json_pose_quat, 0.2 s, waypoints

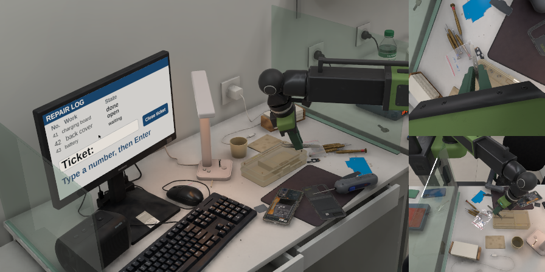R 362 -547 66, -40 4 -91, 68 68 -27, 11. Camera 1571 524 1010, -54 -68 -49, -76 65 -5
{"arm": {"position": [0.362, -0.547, 0.066], "rotation": [0.196, -0.392, -0.897, 0.064], "gripper": 0.011}}

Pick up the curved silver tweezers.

{"arm": {"position": [0.380, -0.544, 0.058], "rotation": [0.171, -0.383, -0.908, -0.006], "gripper": 0.008}}
